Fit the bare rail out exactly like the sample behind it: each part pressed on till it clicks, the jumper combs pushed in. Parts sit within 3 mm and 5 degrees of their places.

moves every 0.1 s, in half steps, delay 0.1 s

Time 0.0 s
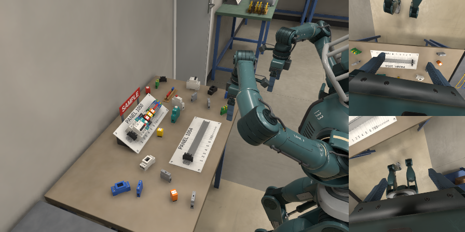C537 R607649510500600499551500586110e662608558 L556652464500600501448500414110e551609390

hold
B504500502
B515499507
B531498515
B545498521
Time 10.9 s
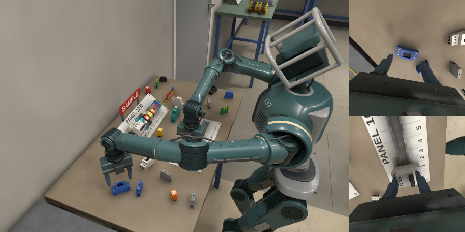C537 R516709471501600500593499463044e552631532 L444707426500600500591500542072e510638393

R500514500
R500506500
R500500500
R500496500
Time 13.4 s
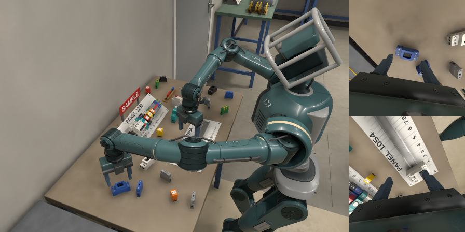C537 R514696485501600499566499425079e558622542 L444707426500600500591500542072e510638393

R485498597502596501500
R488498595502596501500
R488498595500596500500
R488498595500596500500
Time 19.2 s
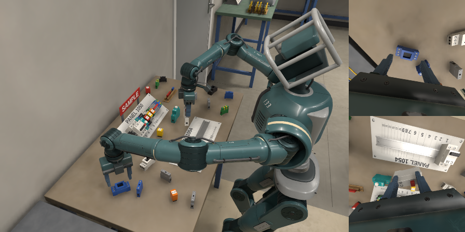C537 R514687508500600500513500401044e566625561 L444707426500600500591500542072e510638393

R515506414498404499500
R517516417500404500500e469512451
R516536425500414500500e470520453
R512560441500432500500e473536463
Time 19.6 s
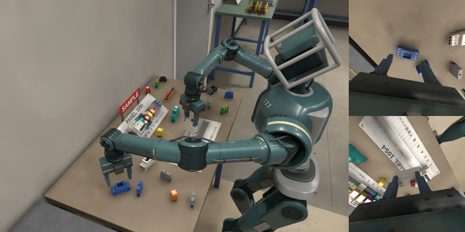C537 R518689490501600500574499432044e559628552 L444707426500600500591500542072e510638393

R508566460498456499500e481538476
R502552482498478499500
R499528496
R502512501
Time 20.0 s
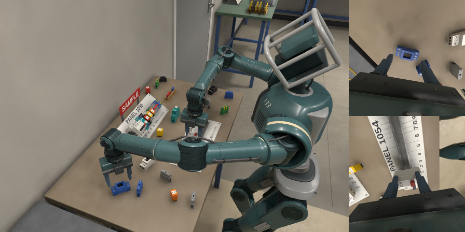C537 R520701481501600499593499463044e555634546 L444708426500600500591500542072e510638393

hold
hold
hold
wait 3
R498508495500498500500
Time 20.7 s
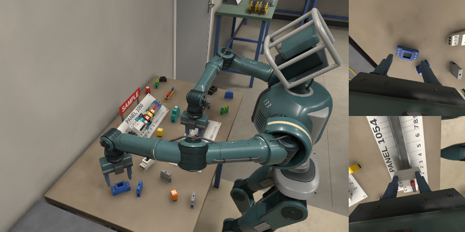C537 R520702481501600499593499463044e555635546 L444707426500600500591500542072e510638393

R495516490
R497522490
R498522495501500503500
R499518497
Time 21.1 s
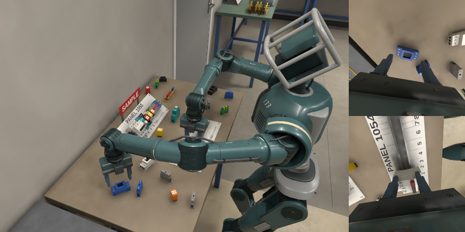C537 R519706479501600499593499464044e554637544 L444708425500600500591500542072e510638393

R501514498
R500512500
R500512500
R499512502
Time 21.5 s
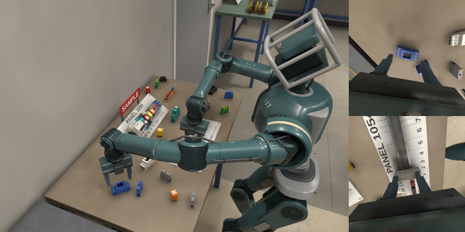C537 R519709479500600499593500464044e554638544 L444707425500600500591500542072e510638393

R499514502
R499520502
R499524502
hold
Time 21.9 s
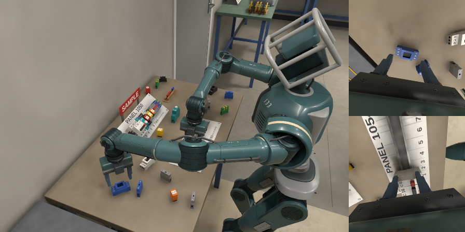C537 R519709479500600498593499463044e554639544 L444707426500600500591500542072e510638393

hold
R500514500
R500506500
R500500500
R500496500
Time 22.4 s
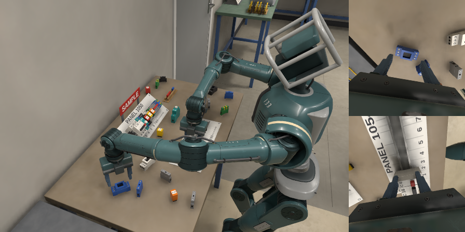C537 R519709479500600498593499463044e554639544 L444708426500600500591500542072e510638393

R500494500
hold
hold
R500498500500500500500
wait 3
R500500500
hold
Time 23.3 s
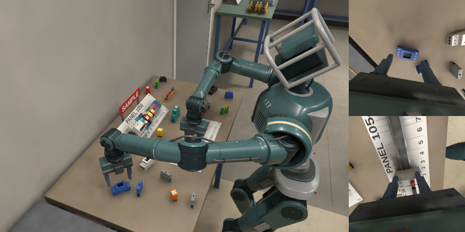C537 R519709479500600498593499463044e554639544 L444707426500600500591500542072e510638393

hold
hold
R500500500500500500535
hold
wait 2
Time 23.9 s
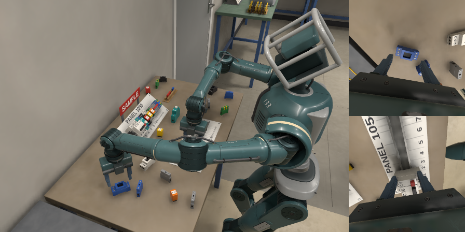C537 R519709479500600498593499463054e554639544 L444707426500600500591500542072e510638393

hold
hold
R500494500
R500474500502500501500
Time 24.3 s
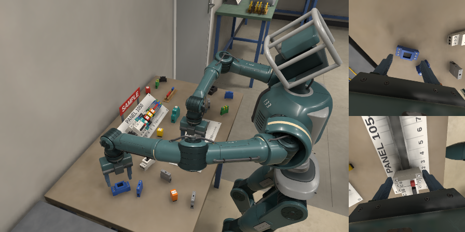C537 R519709479500600498593499463079e554639544 L444707426500600500591500542072e510638393

R499452504503496499500
R496440518502488501500
R488444540500474500500
R479462573500450500500
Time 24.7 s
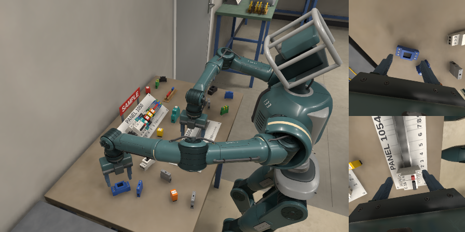C537 R519701481500600499594500467079e555635545 L444707425500600500591500542072e510638393

R469480601501432498500
R465494617501422498500
R464498621501418498500
R464500621502416501500
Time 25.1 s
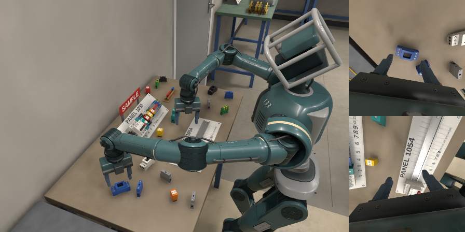C537 R512695503500600499598500518079e560635557 L444707426500600500591500542072e510638393

R464500619502418501500
R466502620501418498500
R465502617501418498500
R469506606501426498500
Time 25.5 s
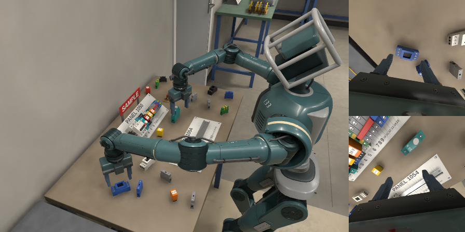C537 R504695528500600499571500570079e566639567 L444707426500600500591500542072e510638393

R473510588502438501500
R483514560502458501500
R491516533502476501500
R496512511
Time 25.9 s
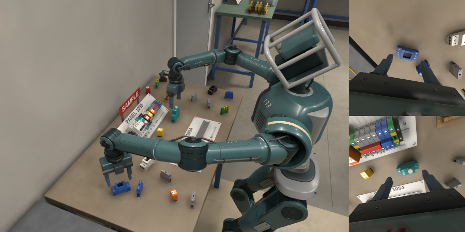C537 R499697543500600500541500591079e569642571 L444707426500600500591500542072e510638393

hold
R500500500500500500500
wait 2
R501502498500500500486
R501518498500498500500
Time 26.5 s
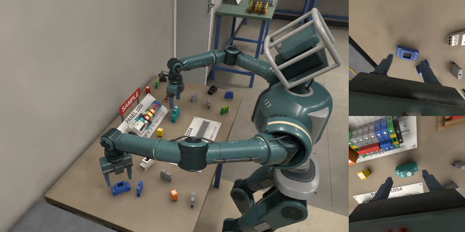C537 R499699545500600500537500593079e569643571 L444707426500600500591500542072e510638393

R503536497500496500500
R503548499
R503548499500498500500
R500538500
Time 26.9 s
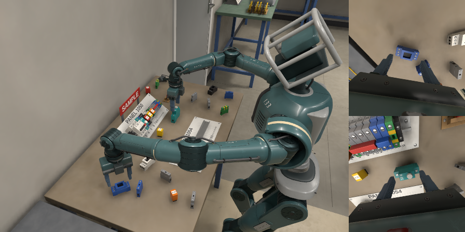C537 R499705544500600500536500593065e569646571 L444707426500600500591500542072e510638393

R500524500
R500510500
hold
hold
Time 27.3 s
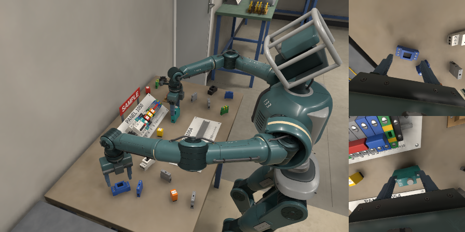C537 R499710544500600500535500594065e568648571 L444707426500600500591500542072e510638393

hold
R500500500500500500468
hold
hold
hold
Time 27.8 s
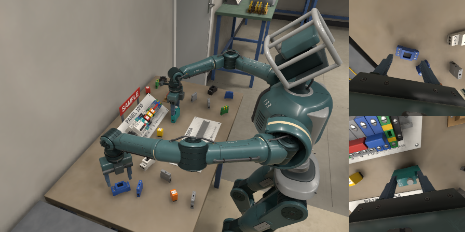C537 R499711544500600500535500594051e568648571 L444707426500600500591500542072e510638393

hold
hold
R501488498500502500500
R502466494500504500500
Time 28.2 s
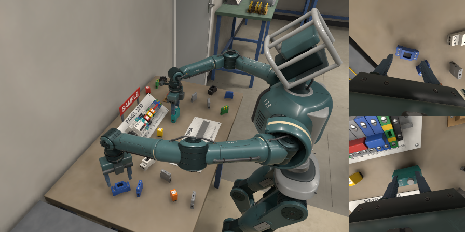C537 R499710544500600500535500594044e568648571 L444707426500600500591500542072e510638393

R509446475500518500500
R519436445500542500500e498458493
R531446413500566500500
R538466392499582502500
